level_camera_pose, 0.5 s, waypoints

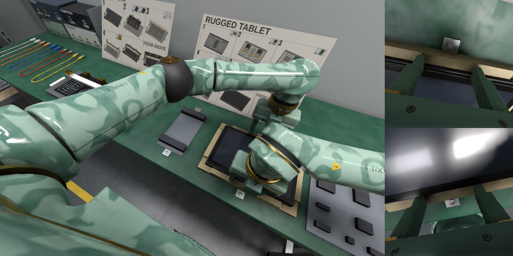R 145 426 134, 4 100 7, 87 0 -49, 67. L 233 427 291, -5 99 -10, 87 0 -49, 66. Base. Camera 1264, 0 80 60, 100 0 0
R536606283504600507587500451067 L558607323495599490587500451066 B500500500

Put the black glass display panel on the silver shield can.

R536606284505600509587500451066 L559606323494599489587500451066
